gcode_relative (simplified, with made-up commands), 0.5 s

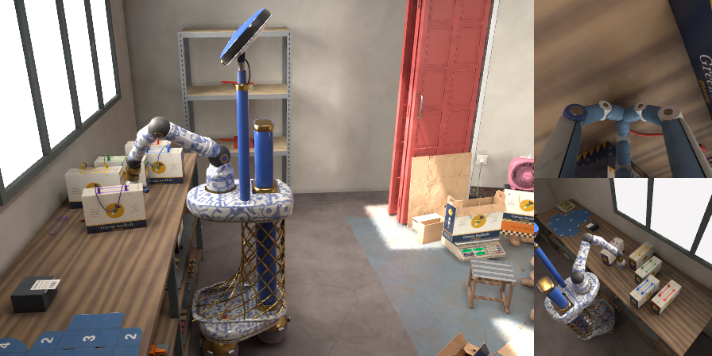R 520 -29 16, 13 10 -99, 83 53 16, 0, tips 0 -6 134, 4 4 133, -8 5 134. Base. Camera -29 2241 1039, -6 -93 -36, -100 7 -1

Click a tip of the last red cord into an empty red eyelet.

G91 G1 X-74.1 Y-39.5 Z0.0 A0.0 B0.0 C0.0 S0.4
